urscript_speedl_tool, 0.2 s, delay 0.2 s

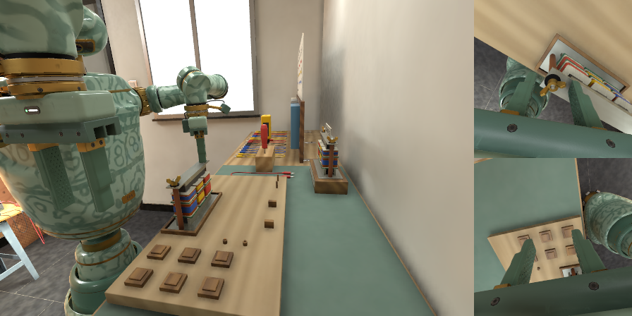R -193 113 247, 0 100 0, -97 0 23, 49. L -117 186 659, 1 100 0, 13 0 -99, 44. Base. Camera 348, -2 29 96, 100 7 0

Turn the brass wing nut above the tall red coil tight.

speedl(in_tool([0.000, 0.000, 0.000, 0.00, 0.00, 0.00]), a=5) # right
rq_move(141) # right
speedl(in_tool([0.001, 0.002, -0.001, -0.01, 0.02, -2.09]), a=5) # left
rq_move(153) # left
set_base([0.000, 0.000, 0.00])
